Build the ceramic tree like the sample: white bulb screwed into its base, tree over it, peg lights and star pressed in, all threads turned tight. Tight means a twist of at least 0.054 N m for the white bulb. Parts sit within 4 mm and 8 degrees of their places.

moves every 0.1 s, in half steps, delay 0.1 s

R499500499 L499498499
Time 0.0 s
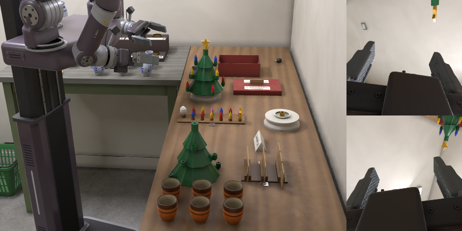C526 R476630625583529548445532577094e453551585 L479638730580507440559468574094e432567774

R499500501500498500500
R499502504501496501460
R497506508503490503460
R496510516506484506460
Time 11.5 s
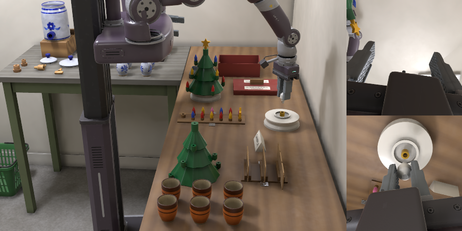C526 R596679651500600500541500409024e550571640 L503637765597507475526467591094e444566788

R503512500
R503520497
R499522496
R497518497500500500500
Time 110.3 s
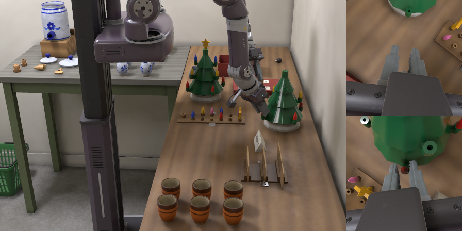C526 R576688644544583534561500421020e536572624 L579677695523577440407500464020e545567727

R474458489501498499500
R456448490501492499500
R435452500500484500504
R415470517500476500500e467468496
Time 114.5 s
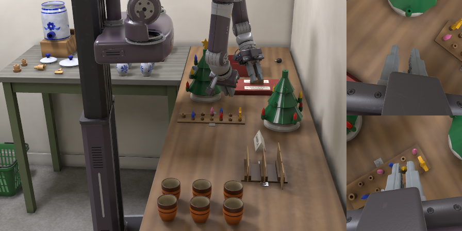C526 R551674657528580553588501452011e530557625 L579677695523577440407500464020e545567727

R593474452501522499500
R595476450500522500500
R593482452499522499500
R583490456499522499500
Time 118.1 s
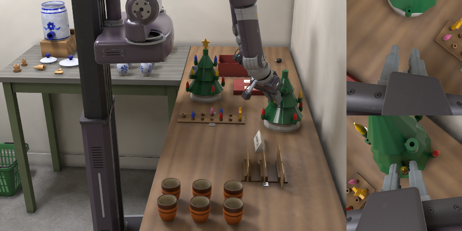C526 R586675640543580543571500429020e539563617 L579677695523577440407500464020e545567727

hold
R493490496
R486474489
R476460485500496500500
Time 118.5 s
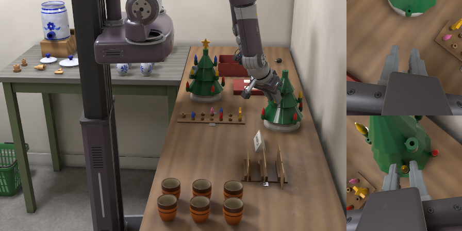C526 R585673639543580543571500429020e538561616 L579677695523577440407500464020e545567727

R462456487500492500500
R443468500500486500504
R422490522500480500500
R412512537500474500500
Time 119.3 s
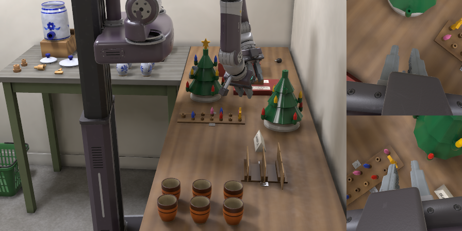C526 R558673648530580552587499450024e532557618 L579677695523577440407500464020e545567727

R422552555500474500500
R431552553500474500500
R442548547500474500500
R458542537500478500500
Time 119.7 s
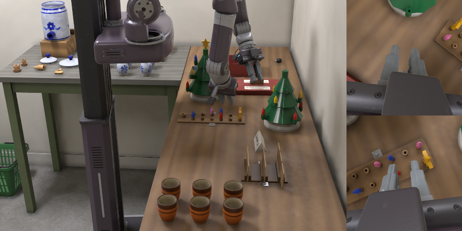C526 R543684659520580557594500467024e532567625 L579677695523577440407500464020e545567727

R477532528500486500500
R489520517501494501500
Re493510504 Le501502501
R497500500
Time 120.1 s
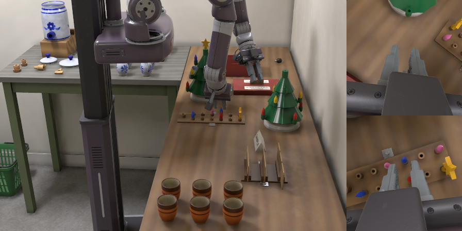C526 R538691665514580558597501476024e532575631 L579677695523577440407500464020e545567727

hold
hold
R503518511
R503538523
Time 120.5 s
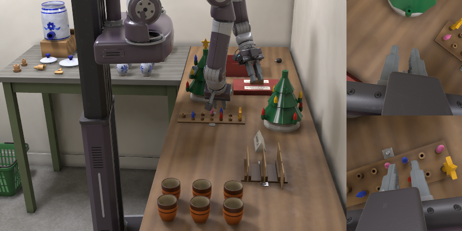C526 R539692665514580558597500476024e532577632 L579677695523577440407500464020e545567727

R504540524
R503530520500500497500
R501514510
hold
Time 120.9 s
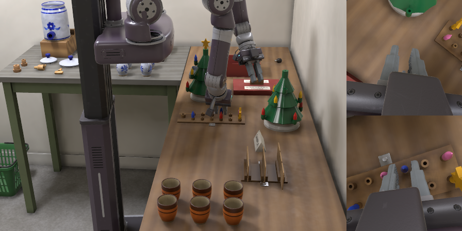C526 R540699670515580558597500476024e532583636 L579677695523577440407500464020e545567727

R499498499500500500500
R497500500500500500476
hold
hold
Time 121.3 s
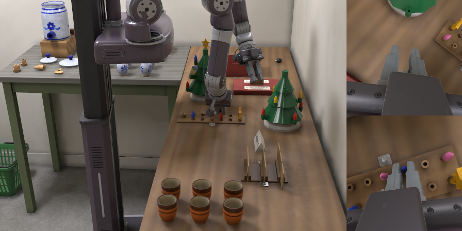C526 R540699670515580558597500476011e532584636 L579677695523577440407500464020e545567727

hold
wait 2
R499478499
R500454494
R508434477500502500500
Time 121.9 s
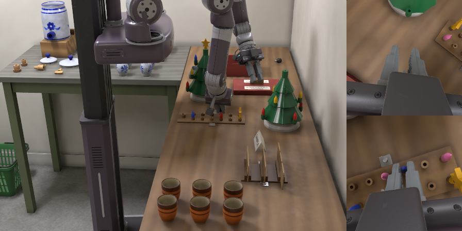C526 R540695669515580558597499476011e532579635 L579677695523577440407500464020e545567727

R521424459500504500500
R535424445500504500500
R546428436500504500500
R556434435500506500500
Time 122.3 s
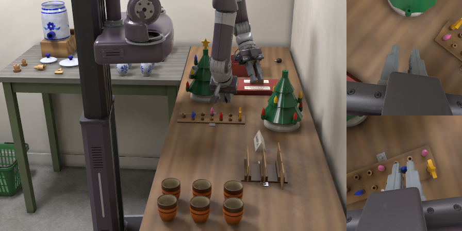C526 R547679659517580558596499473011e532564625 L579677695523577440407500464020e545567727

R565438437500506500500
R572440445500506500500
R576442449500506500500
R583448456500506500500
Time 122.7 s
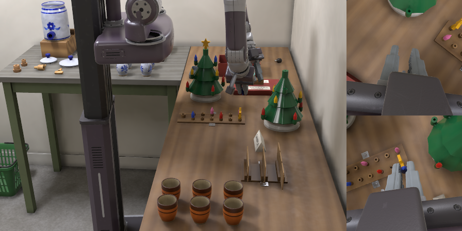C526 R561667647519580557595500469011e534553616 L579677695523577440407500464020e545567727

R590452463500506500500
R595456473500506500500
R595462484499506499500
R588472494500508497500
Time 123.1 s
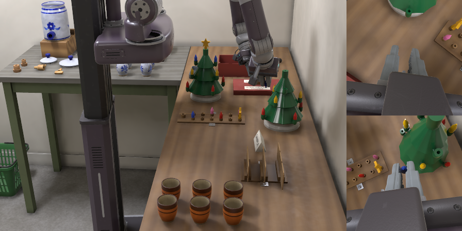C526 R581658641520580556594500465011e538549613 L579677695523577440407500464020e545567727

R575482501
R551496503501504499500
R527508504
R508510503
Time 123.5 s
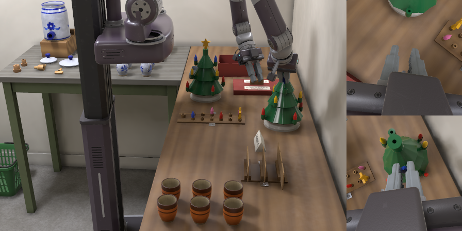C526 R593657641522580556593500463011e542553614 L579677695523577440407500464020e545567727

R501502501499502499500
hold
hold
hold
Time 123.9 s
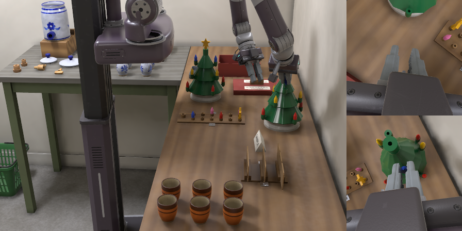C526 R594658642523580555592500462011e542553614 L579677695523577440407500464020e545567727

hold
R496510499
R493518499
R494518500
R497512500
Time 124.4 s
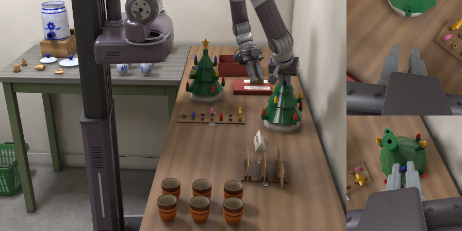C526 R593661641523580555593500462011e543556614 L579677695523577440407500464020e545567727

R497506500
hold
hold
R499506501
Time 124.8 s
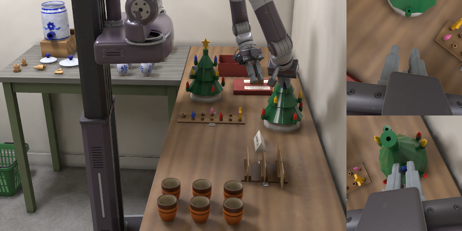C526 R593662641523580556592499462011e543556614 L579677695523577440407500464020e545567727

R497510503
R497512503
R500514503
R499514504
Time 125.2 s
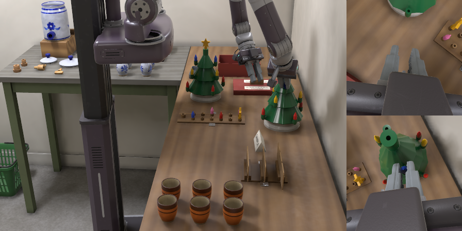C526 R593662641524580556592499462011e544558614 L579677695523577440407500464020e545567727

R499510504
hold
hold
R499504501
R497498500
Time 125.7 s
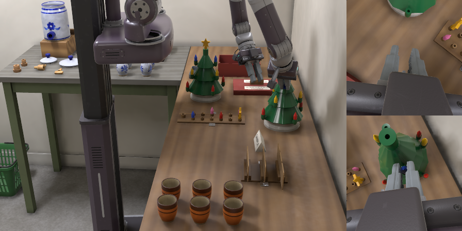C526 R593663642523580556592500462011e544558614 L579677695523577440407500464020e545568727

R497498500500500500500
hold
hold
hold
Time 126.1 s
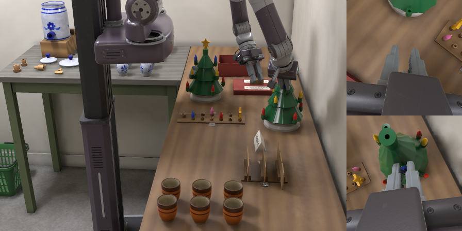C526 R593663642523580556592500462011e543558614 L579677695523577440407500464020e545567727

R497498500500500500510
R497498500500500500509
hold
hold
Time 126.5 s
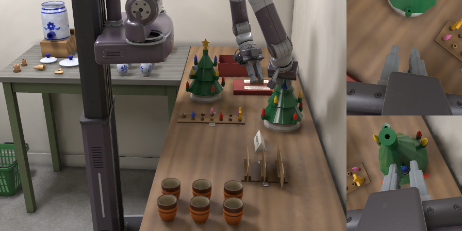C526 R593663642523580556592500462020e543557614 L579677695523577440407500464020e545567727

R497494500 L497498497
R494482492 L494502477500508500500
R489466483500502500500 L486504455503518500504
R480454472500508500500 L470508428504528501500
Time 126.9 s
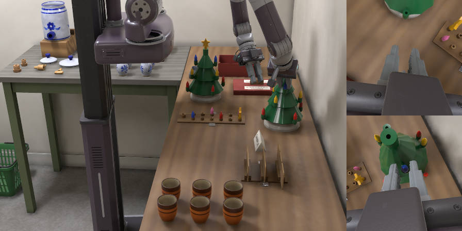C526 R592660640524580556592500461020e542554613 L578678690519577440405500469024e545568724

R470450465503514500500 L454512413506532500500
R452464463503522500500 L436518411506534500500
R432488466503530500500 L418520421506534500500
R421512475503534500500 L404520438504534501500
